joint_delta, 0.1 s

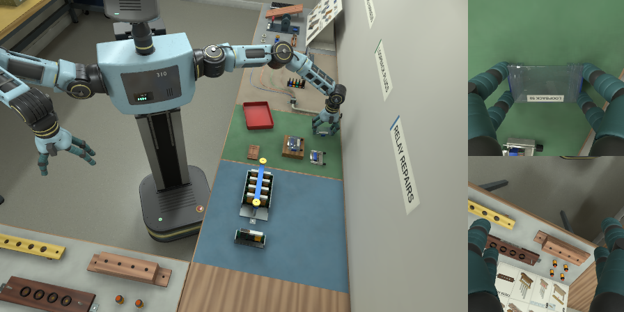R joints -6 123 24 119 -53 87 127, 369 -291 331, 0 0 -100, 0 100 0, 112, tips 19 -66 131, 19 66 131, -19 66 131, -19 -66 131. L joints 78 93 -118 49 -61 62 17, 225 743 22, -1 0 -100, 36 93 0, 69, tips 18 42 131, 19 -44 131, -19 -43 131, -19 42 131. Torso joints 741. Base. Camera 1021 -18 1051, -58 22 -78, 31 95 4

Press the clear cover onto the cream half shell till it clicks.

R501499499500500500500500 L523540576562407549612485t500473495i500542490m500543489r500459490 B500500500
